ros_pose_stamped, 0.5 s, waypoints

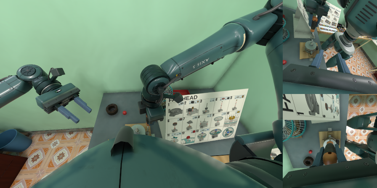R 291 -73 1008, 0 -1 -100, -99 -12 0, 33. L 308 175 1072, -55 -69 -48, -83 50 24, 42. Base. Head -8 48. Camera 108 -11 1373, 66 -9 -74, -14 -99 0
right_pose: {position: {x: 0.2907, y: -0.0731, z: 1.0082}, orientation: {x: 0.749, y: -0.662, z: 0.003, w: 0.004}}
right_gripper: {position: 0.0329}
left_pose: {position: {x: 0.3083, y: 0.1747, z: 1.0725}, orientation: {x: 0.476, y: -0.715, z: 0.155, w: 0.488}}
left_gripper: {position: 0.0421}
base: {forward: 0.0000, left: 0.0000, turn_left: 0.000}
head: {pan: -0.141, tilt: 0.836}

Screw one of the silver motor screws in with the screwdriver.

right_pose: {position: {x: 0.2912, y: -0.0722, z: 1.0074}, orientation: {x: 0.991, y: -0.131, z: 0.005, w: 0.001}}
right_gripper: {position: 0.0004}
left_pose: {position: {x: 0.3082, y: 0.1748, z: 1.0723}, orientation: {x: 0.476, y: -0.715, z: 0.155, w: 0.488}}
base: {forward: -0.0001, left: 0.0000, turn_left: 0.000}
